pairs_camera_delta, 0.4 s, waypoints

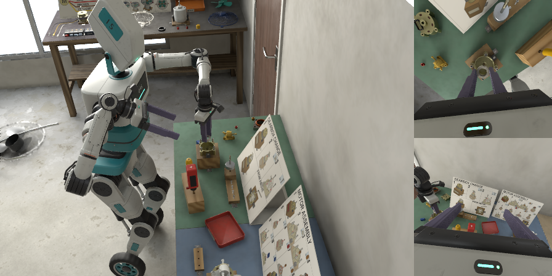R -125 -45 1634, 87 32 37, 15 54 -83, 128. L -2 -6 2069, 4 77 64, -44 59 -68, 36. Base. Camera 1456, -4 -77 -63

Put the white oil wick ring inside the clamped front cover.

R: position x=+0 y=+0 z=+0 rotation rx=+0.0 ry=-0.1 rz=-0.1 | L: position x=+3 y=+18 z=+3 rotation rx=-0.5 ry=+0.3 rz=-0.3 grip=-4 | base forward=+0 left=+0 turn_left=+0.0
